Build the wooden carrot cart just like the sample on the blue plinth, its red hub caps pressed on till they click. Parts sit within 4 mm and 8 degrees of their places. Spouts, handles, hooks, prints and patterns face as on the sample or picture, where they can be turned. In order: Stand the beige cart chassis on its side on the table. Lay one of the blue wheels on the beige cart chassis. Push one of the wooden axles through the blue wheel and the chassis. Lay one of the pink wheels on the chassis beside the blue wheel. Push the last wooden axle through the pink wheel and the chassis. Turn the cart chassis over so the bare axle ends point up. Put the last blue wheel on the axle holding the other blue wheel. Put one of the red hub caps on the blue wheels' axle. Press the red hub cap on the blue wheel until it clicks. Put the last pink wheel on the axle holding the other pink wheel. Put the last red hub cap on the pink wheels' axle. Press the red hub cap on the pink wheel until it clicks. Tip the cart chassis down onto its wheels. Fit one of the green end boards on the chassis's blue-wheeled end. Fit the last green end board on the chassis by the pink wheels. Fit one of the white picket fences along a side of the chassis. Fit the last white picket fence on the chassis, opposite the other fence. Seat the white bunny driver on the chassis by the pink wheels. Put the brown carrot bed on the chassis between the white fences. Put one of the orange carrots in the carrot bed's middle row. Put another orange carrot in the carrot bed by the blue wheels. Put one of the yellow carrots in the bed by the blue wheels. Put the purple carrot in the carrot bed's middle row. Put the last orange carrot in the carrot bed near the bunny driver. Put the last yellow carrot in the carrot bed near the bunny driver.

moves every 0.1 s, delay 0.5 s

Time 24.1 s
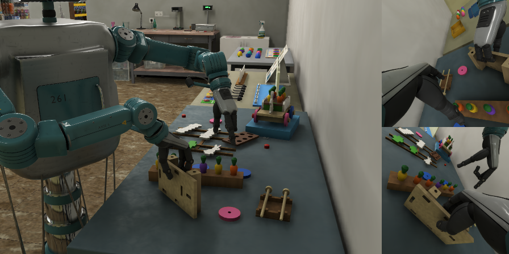C519 R489612487502600498582500558017t515531624i524563625m506563625e408569437 L526595515502600501459500591063t515508624i515405626m506456575e505551609

L519536523505491490500t500497498i500498499
L515527518504494493500t500493501i500510500
L509517511503496496500t500478500i501523499m500500497
L504507504501498498500t500499500i500497500m500500501
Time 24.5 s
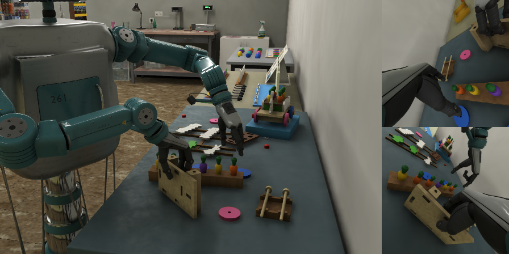C519 R489612487502600498582500558017t515531624i524563625m506563625e408569437 L534610525513599509449499586052t515500626i515411626m506456574e502553613

L501502501
hold
hold
hold
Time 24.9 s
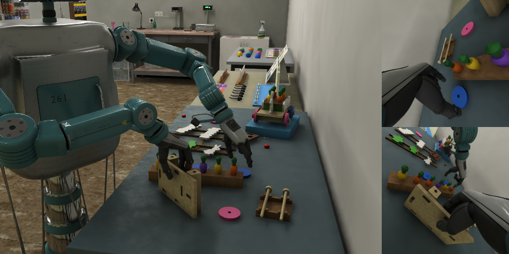C519 R489612487502600498582500558017t515531624i524563625m506563625e408569437 L542623534523596518440500580045t515497625i515416626m506456574e500556613

hold
hold
L500507499
L500514499
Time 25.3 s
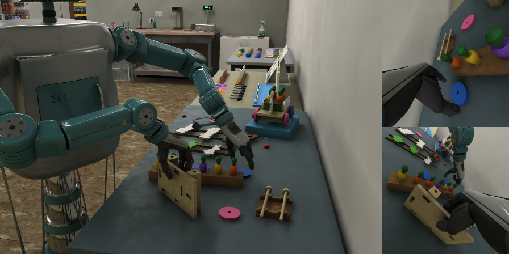C519 R489612487502600498582500558017t515531624i524563625m506563625e408569437 L542624534524595519439500580049t515497625i515409625m506456575e500556613

L500519500
L500518501
L500513500
L500507500
L500504500
hold
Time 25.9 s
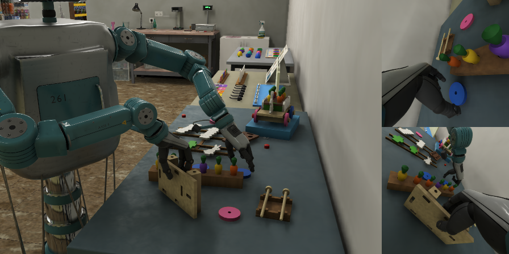C519 R489612487502600498582500558017t515531624i524563625m506563625e408569437 L542627534524595518439500580049t515497625i515409625m506456575e500558612

hold
Lt500498500i500503500
Lt500496500i500505500
Li500505500
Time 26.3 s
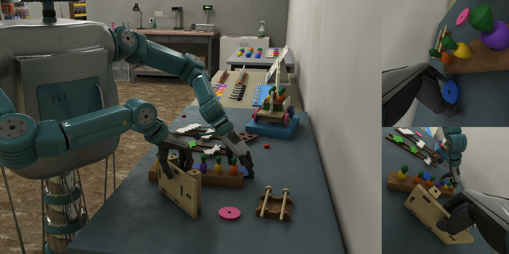C519 R489612487502600498582500558017t515531624i524563625m506563625e408569437 L542632534524595518439500579049t515497625i515409625m506456575e499561611

Lt500496500i500505500
Lt500496500i500505500
Li500505500
Lt500496500i500505500
Li500505500
Lt501496500i501505500
Lt501501500i501501500
Lt501496500i501505500m500500499
Lt501491499i501510499m500500497
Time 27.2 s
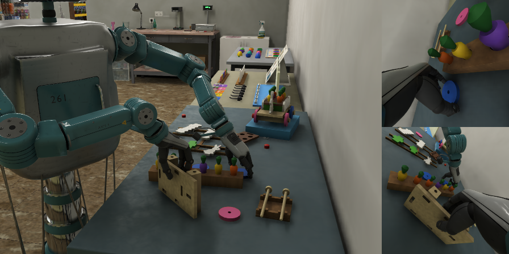C519 R489612487502600498582500558017t515531624i524563625m506563625e408569437 L542632534524595518439500580040t514492624i515418625m506456575e499561611

Lt501486499i501513499
Lm500500497
Lt500486499i501515498m500500497
Lm500500497
Lt501486499m501500497
hold
L500497500t501489499i501512499m500500497
L500490500t501491499i501510499m500500497
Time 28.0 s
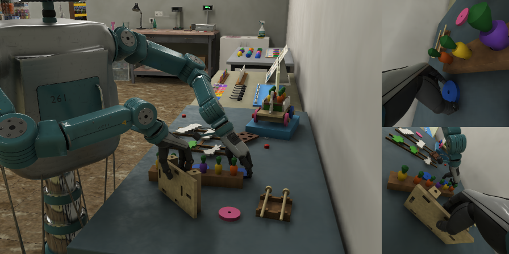C519 R489612487502600498582500558017t515531624i524563625m506563625e408569437 L542632534524595518439500580036t515489624i515421625m506456570e499561611

L498479499500502499500t500492500i501508500m500500497
Rt500499500 L495468498500504500500t500493500m500499498
L490459495500508500500t500494500i501507500
L485454492500513500500i501506499m500500501
L479453489500517500500t500494500
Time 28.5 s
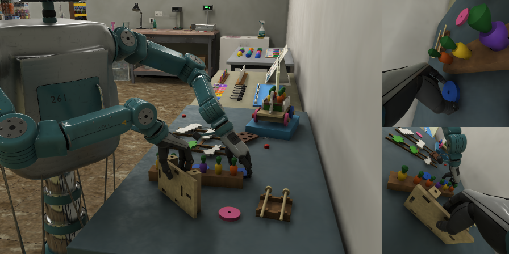C519 R489612487502600498582500558017t515531624i524563625m506563625e408569437 L542632534524595519439500580036t515489624i515421625m506456566e499561611

L476454488500519500500i500505499m500501502
L473462487500522500500t500495500
L470474485500525501500m500500502
L468486484500527501500
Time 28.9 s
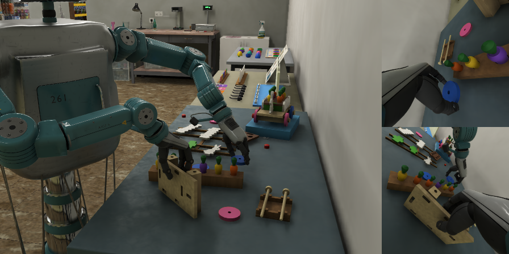C519 R489612487502600498582500558018t515531624i524563625m506563625e408569437 L539617533526595516446500584037t515490624i515421626m506455564e500554614

L468494483500527500500
L468499484500527500500
L467500484500527501500
L468500484500527501500e506506489
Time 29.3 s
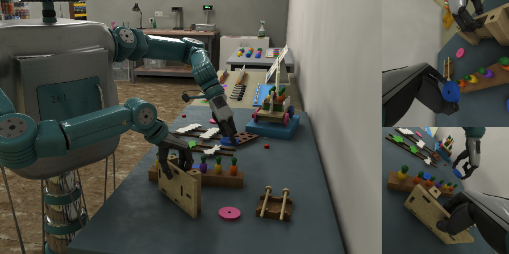C519 R489612487502600498582500558018t515530624i524563625m506563625e408569437 L527599526530595507479500598037t515490624i515421625m506456566e500544618

L468500483500527500500
L468500483500527500500
L468500483500528500500
L469500484500528500500
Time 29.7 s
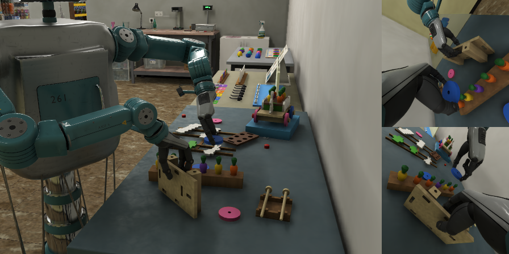C519 R489612487502600498582500558018t515530624i524563625m506563625e408569437 L513597519530595495518500598037t515490624i515421625m506456567e501546616

L469499484500527501500
L472502485500524501500
L478507487500519500500
L486510492500512500500
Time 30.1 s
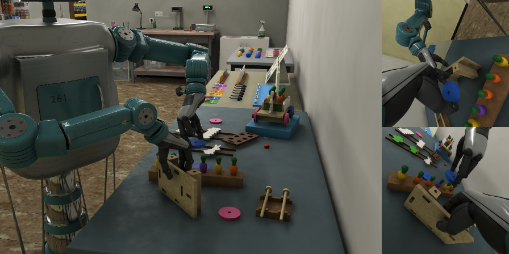C519 R489612487502600498582500558018t515530624i524563625m506563625e408569437 L501597512527595485550500586037t515490624i515421625m506456567e504549611

L493509497
L498505500
L500502500500500500500
hold
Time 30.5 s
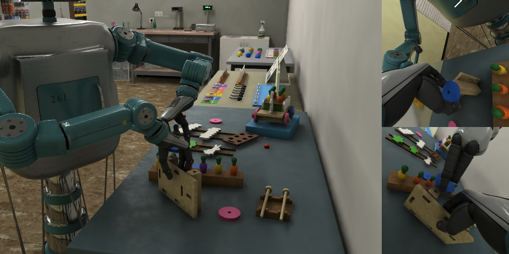C519 R489612487502600498582500558018t515530624i524563625m506563625e408569437 L489598505518595476578501562037t515490624i515421625m506456567e507556601

hold
hold
hold
hold
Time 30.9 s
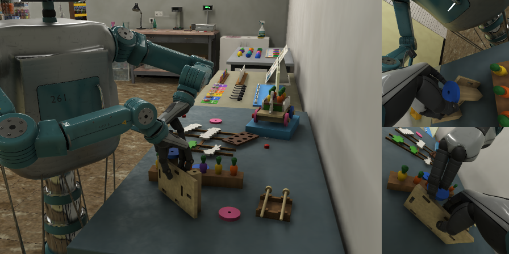C519 R489612487502600498582500558018t515530624i524563625m506563625e408569437 L486601503517595475583500556037t515490624i515421625m506456567e507559597

hold
L500502501
L500503501
L499504501
L499504501
hold
L500501500
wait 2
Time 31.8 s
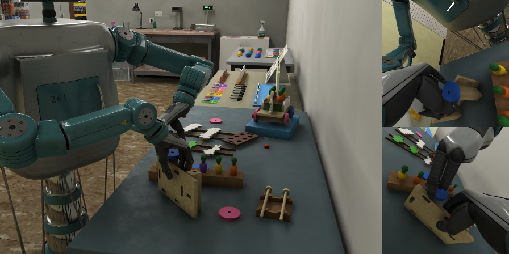C519 R489612487502600498582500558018t515530624i524563625m506563625e408569437 L486602503517595475583500556037t515490624i515421625m506456567e507559597

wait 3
Lt500497500i500502500
Lt501500500i500501500
Lt500501500i500499500
Lt500502500i500498500
Lt500502500i500498500
Lt500503500i500497500
Lt500505500i500492500m500500503
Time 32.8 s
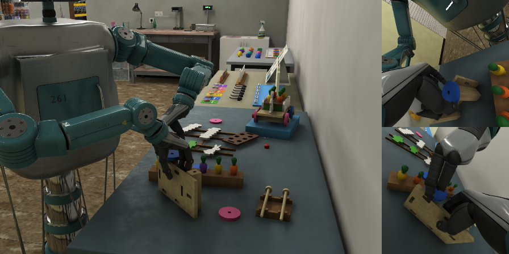C519 R489612487502600498582500558018t515530624i524563625m506563625e408569437 L486603504517595475583500556037t515491624i515420625m506456567e507560597

Lt500503500m500501505
Lm500501505
hold
Lm500500502
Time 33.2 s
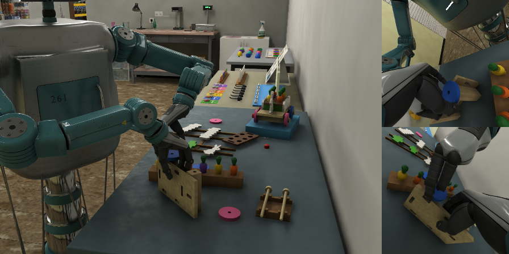C519 R489612487502600498582500558018t515530624i524563625m506563625e408569437 L486603504517595475583500556040t515493625i515418625m506456567e507560597

hold
L500497501
L499490502
L497481504
